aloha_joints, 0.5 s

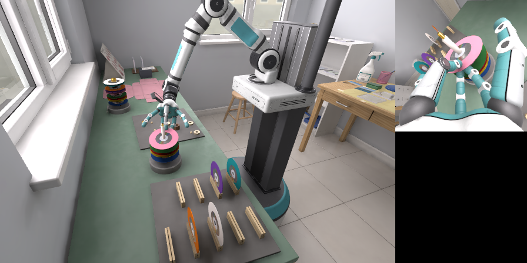R joints 10 43 113 88 65 27, 599 134 150, 30 86 -41, -14 -38 -91, 3, tips 0 -9 146, 89 -29 145, 7 7 147, -7 7 148, -89 -29 145. Torso joints 650. Base. Camera 720 864 606, -29 -79 -54, -94 33 2
[0.179, 0.755, 1.971, 1.533, 1.126, 0.465, 0.02, 0.000, -0.009, 0.146, 0.089, -0.029, 0.145, 0.007, 0.007, 0.147, -0.007, 0.007, 0.148, -0.089, -0.029, 0.145, 0.650, 0.000, 0.000, 0.000]

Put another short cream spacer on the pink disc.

[0.300, 0.653, 2.016, 1.328, 1.067, 0.546, 0.20, 0.000, -0.026, 0.147, 0.107, -0.034, 0.135, 0.014, 0.020, 0.147, -0.015, 0.020, 0.147, -0.110, -0.035, 0.133, 0.650, 0.000, 0.000, 0.000]
